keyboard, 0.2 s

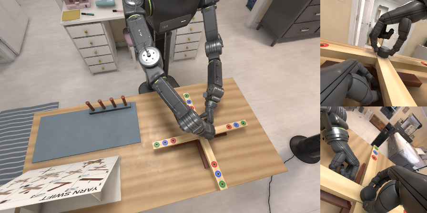R 210 672 228, 0 100 0, 100 0 1, 27, tips 13 18 105, 20 59 105, 5 59 105, -8 33 55, -18 33 50. L 209 737 293, -73 57 -38, -46 0 89, 5, tips 13 -27 104, 13 -52 105, 5 -37 62, -8 -34 55, -18 -33 50. Base. Camera 767, 1 88 48, 100 -1 0

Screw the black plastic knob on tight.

R> a1 r1 w1 e11 x17 thumb 1 7 -2 index -1 -2 -1 middle 0 -1 -1 little 0 0 -1
